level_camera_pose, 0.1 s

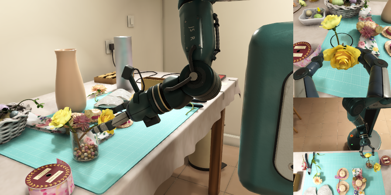R -95 206 514, -85 44 28, 30 -3 95, 57, tips 0 -39 123, 10 29 123, -10 35 123. Camera 1055, -1 28 96, 100 3 0
R476552379415544528530497595057t500500500i500500500m500500500

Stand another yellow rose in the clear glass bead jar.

R476549379424558529532495595042t500504500i500496499m500496500
